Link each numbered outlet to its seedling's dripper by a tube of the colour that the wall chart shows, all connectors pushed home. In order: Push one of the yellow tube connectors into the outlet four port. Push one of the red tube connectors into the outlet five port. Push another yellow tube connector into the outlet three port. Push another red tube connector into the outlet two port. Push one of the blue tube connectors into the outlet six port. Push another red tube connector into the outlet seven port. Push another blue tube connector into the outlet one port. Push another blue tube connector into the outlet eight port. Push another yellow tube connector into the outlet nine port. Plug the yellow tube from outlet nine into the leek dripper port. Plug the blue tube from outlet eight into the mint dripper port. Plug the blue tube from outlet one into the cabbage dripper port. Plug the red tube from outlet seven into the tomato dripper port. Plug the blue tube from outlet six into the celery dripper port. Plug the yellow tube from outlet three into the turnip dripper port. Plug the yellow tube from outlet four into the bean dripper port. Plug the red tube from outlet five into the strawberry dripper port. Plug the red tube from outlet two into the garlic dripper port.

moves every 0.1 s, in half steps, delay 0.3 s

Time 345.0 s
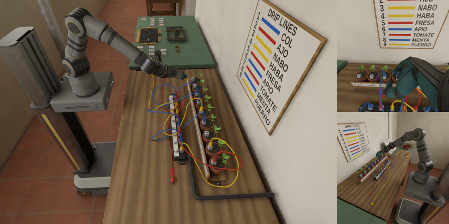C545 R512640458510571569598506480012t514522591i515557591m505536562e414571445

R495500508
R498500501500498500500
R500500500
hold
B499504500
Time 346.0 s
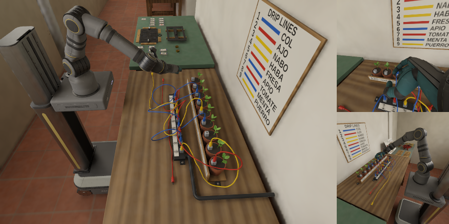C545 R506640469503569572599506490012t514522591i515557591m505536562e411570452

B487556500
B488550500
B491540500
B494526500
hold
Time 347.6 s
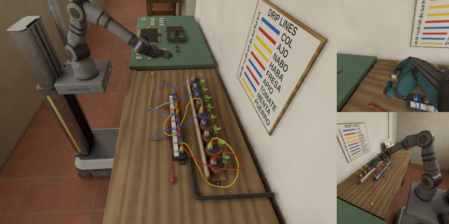C545 R496640505503569572599506490012t514522591i515557591m505536562e401569486

R457564605503490501500
R469582597503490501500
R478598585503490501500
R480612569503490501500
R478620556501490502500
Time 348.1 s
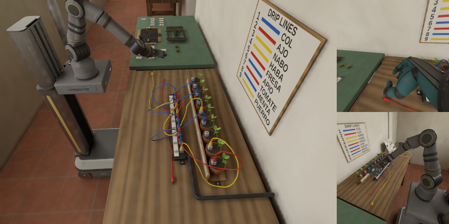C545 R486650524500568573600506495012t514522591i515557591m505536562e401569489

R473624548501490502500
R469626541501492502500
R463620535
R457612529500496500500
R463592521
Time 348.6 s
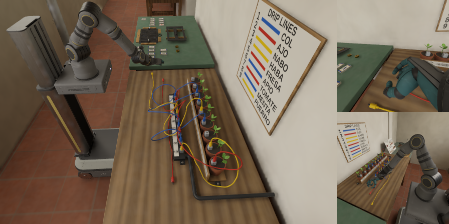C545 R481674537493567574600507502012t514522591i515557591m505536562e417581483

R475572513
R488544507
hold
hold
hold
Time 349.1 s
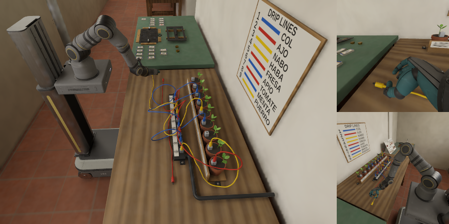C545 R474694543492567574600507505012t514522591i515557591m505536562e428593485

hold
R496504512500496500500e503508498
R489510524502494499500
R486518535502490499500
R487522536500490500500
R492524529
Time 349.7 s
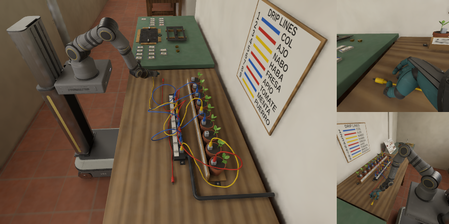C545 R473696544491567574600507506012t514522591i515557591m505536562e429594485

R496524517
hold
hold
hold
Rt501503499i500498500
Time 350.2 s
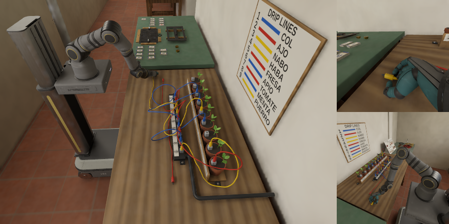C545 R471701550487567573599507511012t514522591i515557591m505536562e432598487

Rt501505500i500496501
hold
Rt500503500i500495500
Ri500501500
Rt500501500
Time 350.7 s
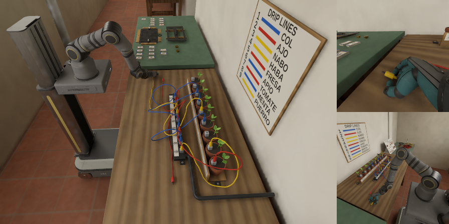C545 R471701550488567573599507511007t515525591i515554592m505536562e432598487

Rt500502500
hold
Rt500503500
Rt500503500
Rt500503500
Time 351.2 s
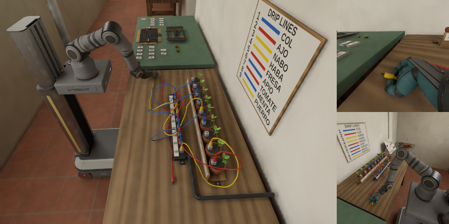C545 R471701550488567573599507511004t515528591i515554591m505536562e432598487

Rt500498499i499500500
Rt500500498i500497499
Rt500503497i500495498m500500498
Rt500505498i501494498m500500497
hold
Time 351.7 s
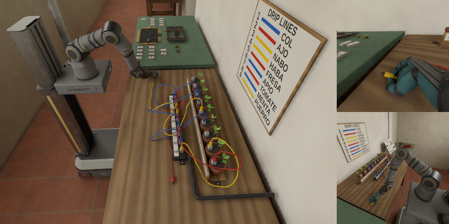C545 R471701550488567573599507511003t515530591i515554591m505536562e432598487

Rm500500497
Rt501505498
Rm500500497
Ri501496499
Rm500500497
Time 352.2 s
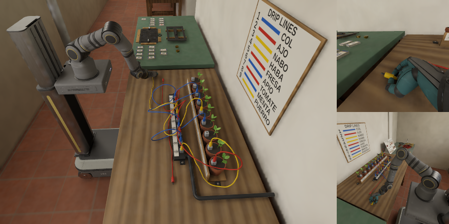C545 R471701550488567573599507511001t515531590i515552591m505537558e432598487

R500490500t500508496i501492497
R500470500t501510495i501490495m500500498
R503438498497500499500t501509496i501492496m500501498
R509408492490498495500t501505498i501495498e447420502
R517388485480494491500i501496498
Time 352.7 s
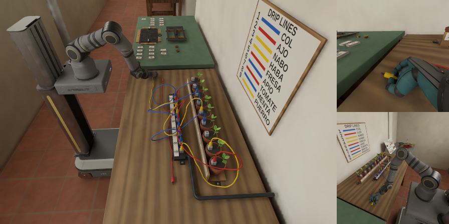C545 R471701550487567573599507511000t515531590i515551591m505537554e431597487

R526382477470490486500i501495498
R532386473462488484500t500507496i501494497
R536392470458488482500t500508496i501493497
R539400468457488480500t501509495i502492496
R541406467457488480500t501505498i501495498
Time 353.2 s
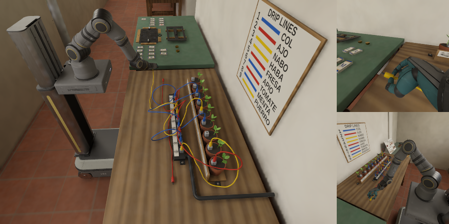C545 R474681547489576564599503513001t515531590i515551591m505538553e417579490

R544414465457490480500t500504498i500496498
R547420461455490481500
R549430458455490481500
R551436456455488481500t501505498
R555446452457488480500
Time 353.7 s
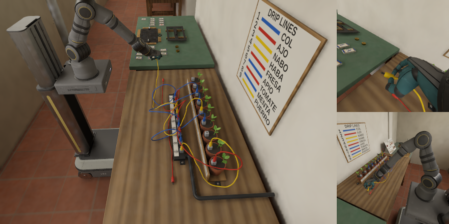C545 R483662540497593537597495522001t515531590i515551591m505538553e403568496

R555454449457488480500t501506497i501495498
R558464445455490481500t501507496i501494497
R559472444455490481500t501508496i501493497
R561478443455488481500t501509495i501492496
R563484442455488481500t501510495i502491496
